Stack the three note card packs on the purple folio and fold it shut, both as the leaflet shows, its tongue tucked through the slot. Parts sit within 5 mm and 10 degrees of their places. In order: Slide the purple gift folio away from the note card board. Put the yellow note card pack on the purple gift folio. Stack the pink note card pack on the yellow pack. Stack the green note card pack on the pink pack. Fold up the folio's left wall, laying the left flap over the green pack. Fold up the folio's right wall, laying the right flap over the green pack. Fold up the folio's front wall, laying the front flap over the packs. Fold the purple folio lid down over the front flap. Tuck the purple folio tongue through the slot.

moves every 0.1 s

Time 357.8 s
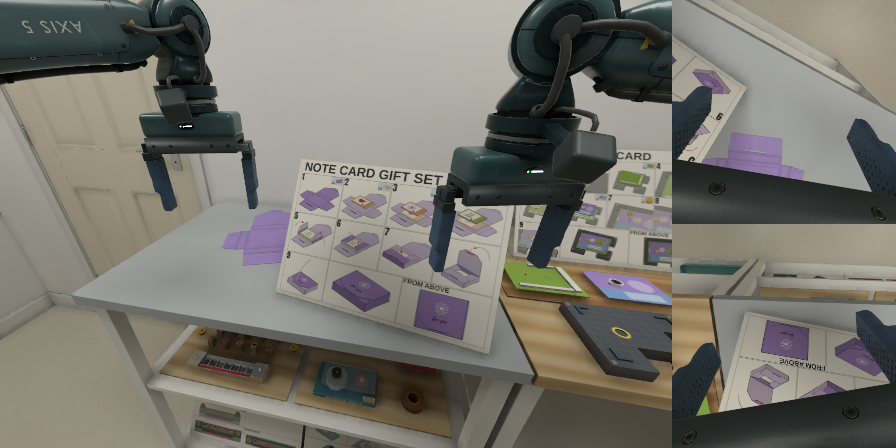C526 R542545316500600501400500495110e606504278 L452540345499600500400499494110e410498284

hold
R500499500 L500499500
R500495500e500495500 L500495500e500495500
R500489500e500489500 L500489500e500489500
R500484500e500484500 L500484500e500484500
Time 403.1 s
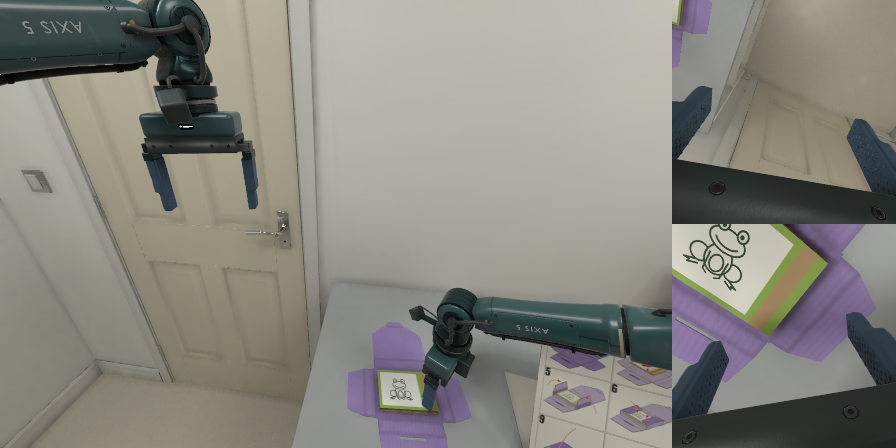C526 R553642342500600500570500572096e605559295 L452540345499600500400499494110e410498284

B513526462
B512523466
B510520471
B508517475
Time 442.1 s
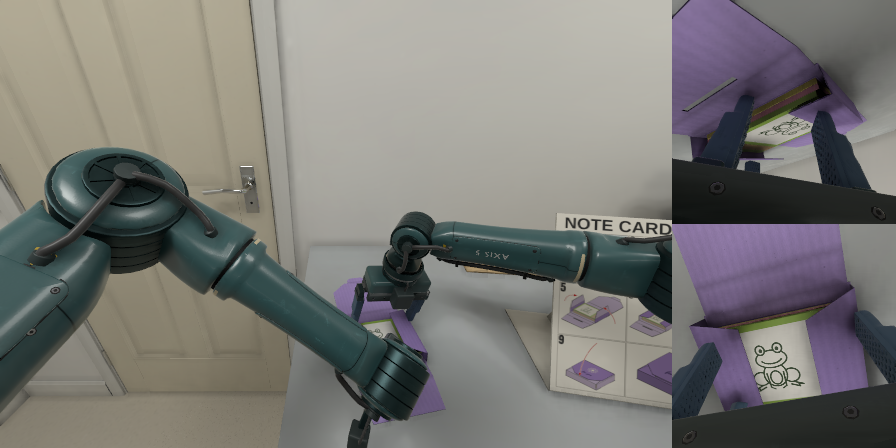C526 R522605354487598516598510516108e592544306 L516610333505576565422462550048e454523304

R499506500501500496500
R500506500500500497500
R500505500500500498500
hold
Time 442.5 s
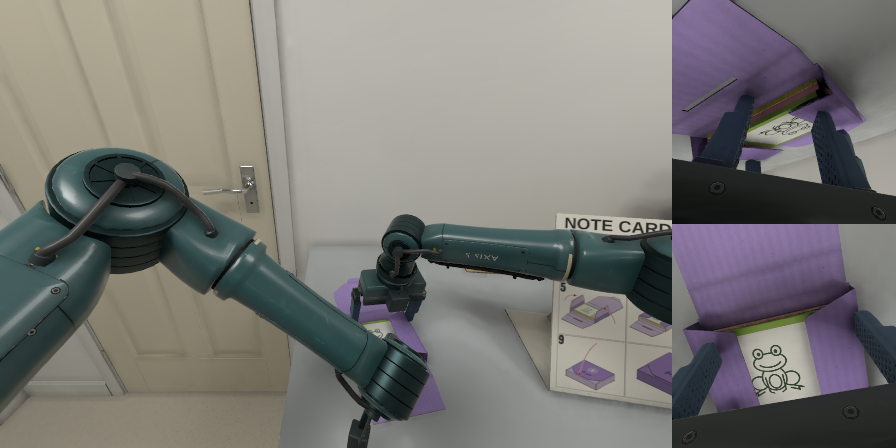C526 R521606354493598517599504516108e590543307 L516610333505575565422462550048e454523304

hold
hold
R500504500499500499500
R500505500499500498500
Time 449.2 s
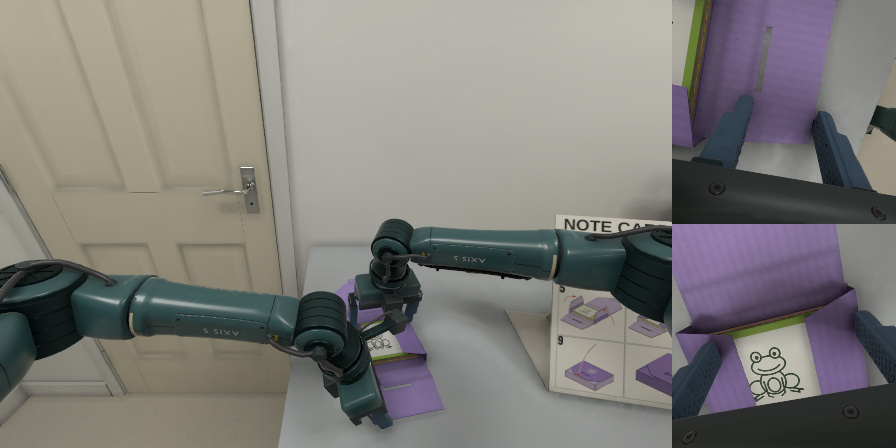C526 R521608355500598518599497515108e587543309 L517613316541591510515504401049e420551306

L500500500
L501500496
L501501496
L500502498
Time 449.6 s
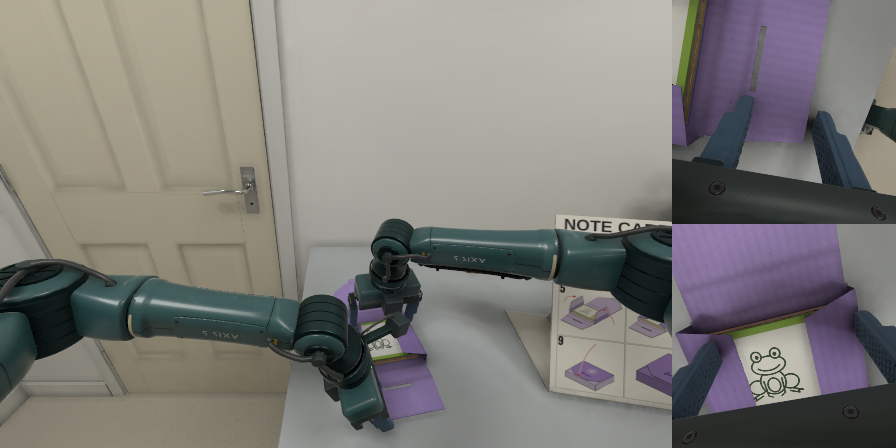C526 R521608355500598518599497515108e587543309 L517613315541591511516505401048e420551306

L500503500
L500502501
L500501503
L499501505
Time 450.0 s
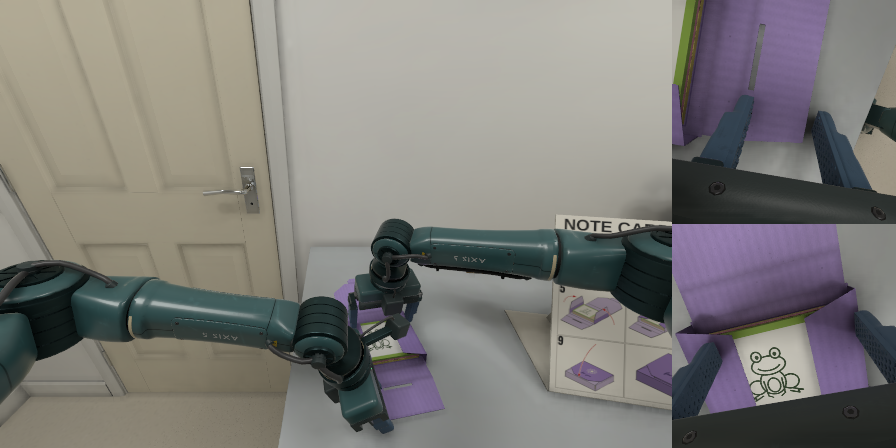C526 R521608355500598518599497515108e587543309 L517614315541591510515504401049e420551306

L499501506
L500501505
L500501505
L499501506
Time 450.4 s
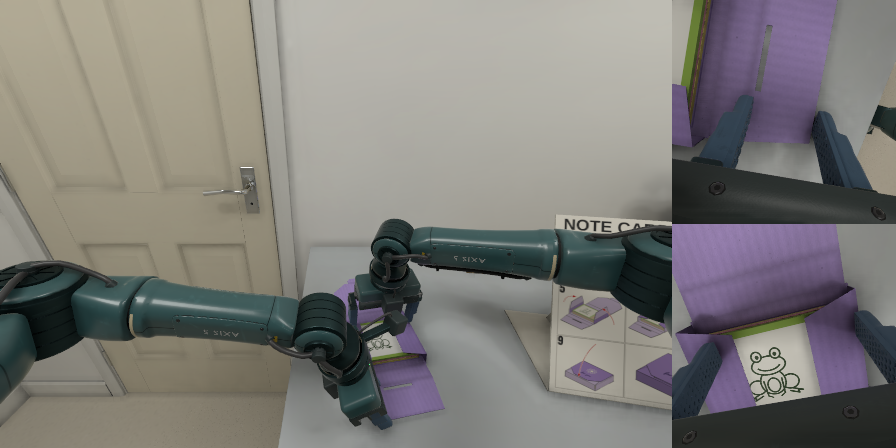C526 R521608355500598518599497515108e587543309 L516614316541591510515504401049e420551306

hold
L499501506
hold
L500500506
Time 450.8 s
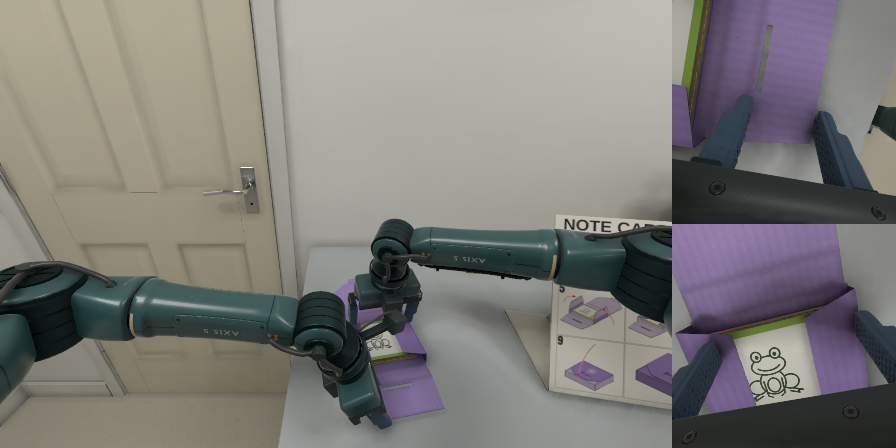C526 R521608355500598519599497515108e587543309 L516614316541591509515503401050e420551306

L500498505505499501500
L500497505508499501500
L500497505509500501500e501491501
L500497504509500501500
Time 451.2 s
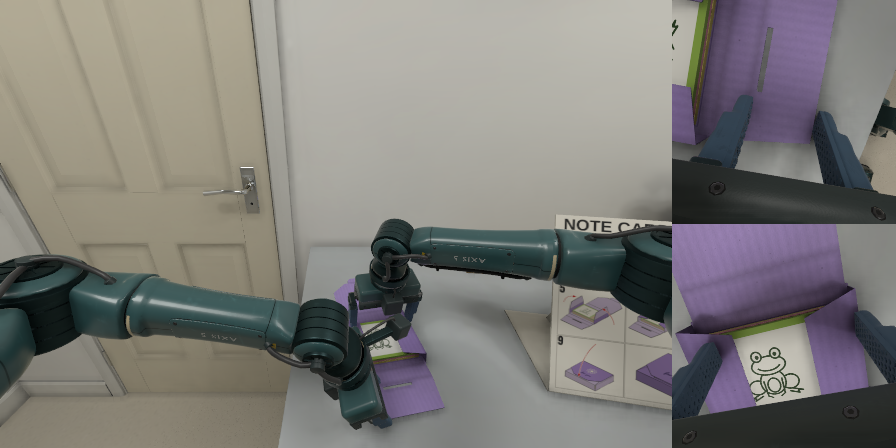C526 R521607355500598519599497515108e587543309 L516613316540590517515512402050e421549306

L500498504506499501500
L499499505
hold
hold
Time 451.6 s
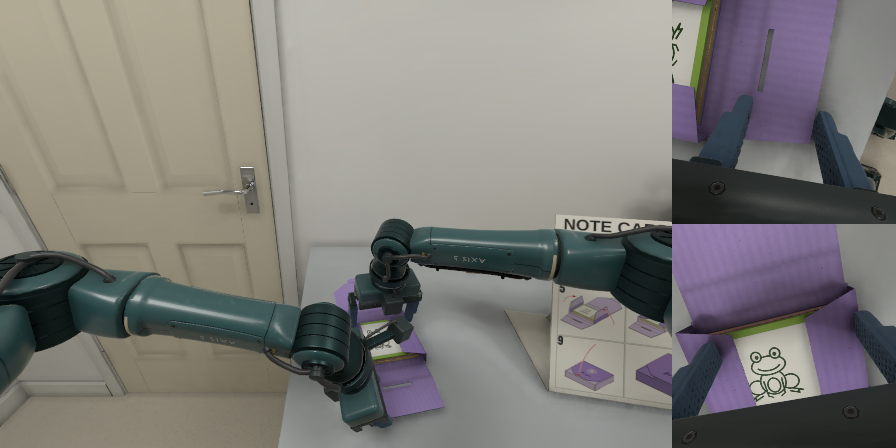C526 R521607355500598519599497515108e587543309 L516612316540590520515515402050e421548306

L500496505507500501500
L499491505512500502500
L498488504513500502500
L497488504511500502500
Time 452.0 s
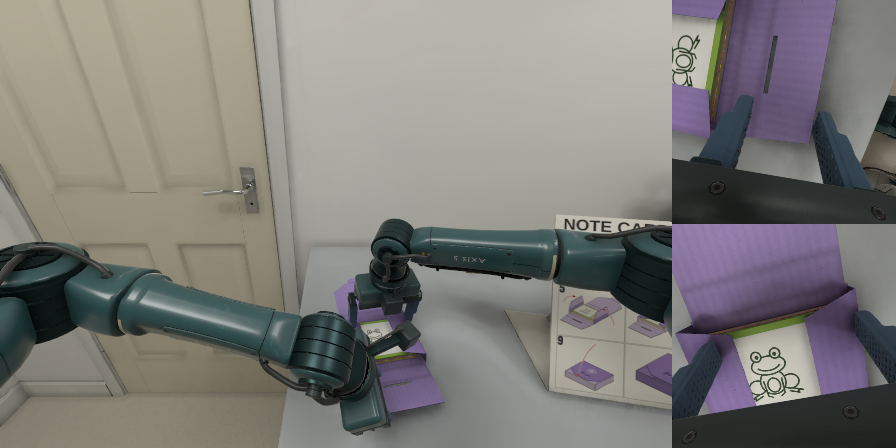C526 R521607355500598519599497515108e587543309 L516609316538587532514528405049e422546306

L495490505508500501500
L494491508
L492496513503500499500
L492502518502501497500
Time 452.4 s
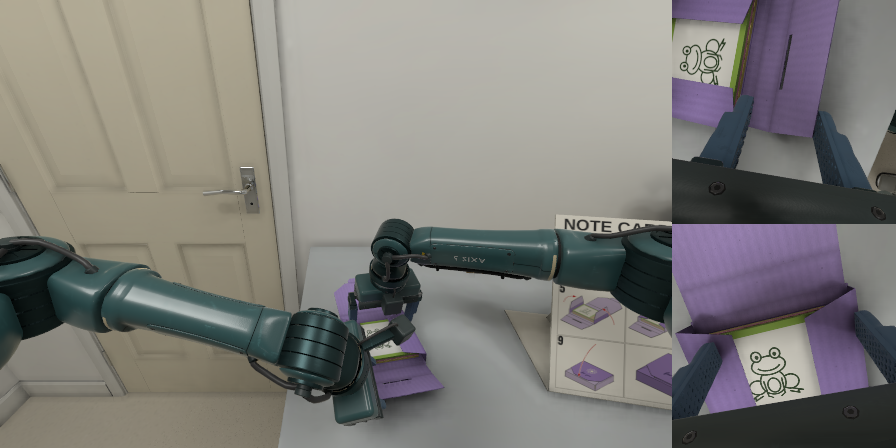C526 R521607355500598519599497514108e587543309 L514606319539584537514534407049e420544306

L492508520501503493500
L493509520502503490500
L494505518502503488500
L496499516501502486500e476511489
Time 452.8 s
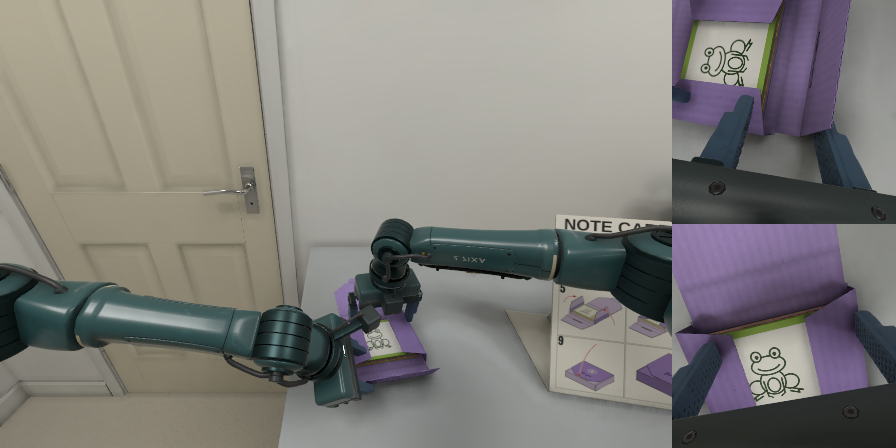C526 R521607355500598519599497515108e587543308 L511608327553577536515533407048e410549302

L495494515500499485500e477510488
L494492515499496486500
L493492517497490487500
L493495517495485488500
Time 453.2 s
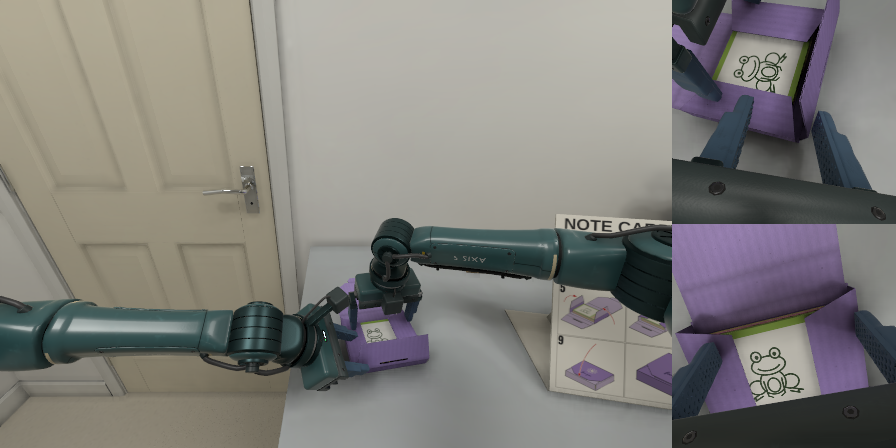C526 R521607355500598519599497515108e587543308 L509605333564566540531525408049e401554297

L493498515493481488500
L493501512492479488500
R501507498 L494504507492480488500
L494507504493481489500
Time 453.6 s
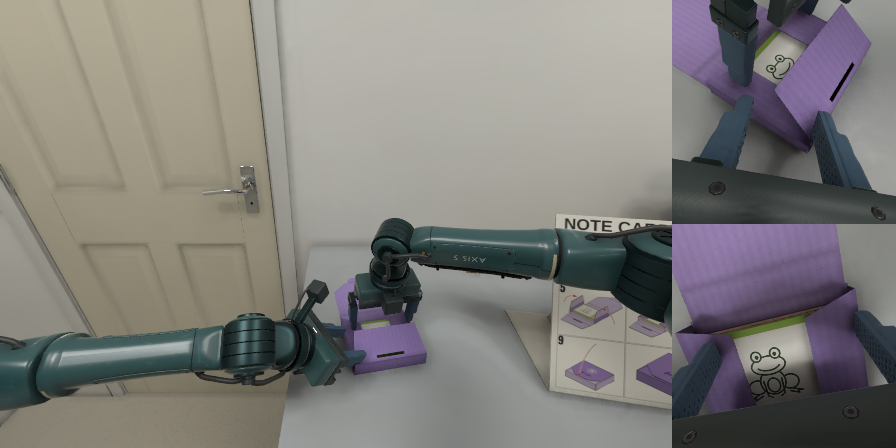C526 R521607355500598519599497515108e587543308 L506605337563559551559507419049e399566293

R501506498 L495508501495484492500
R501505498 L497508501496487494500e502518494
L499506500498493497500
L500504500499497499500
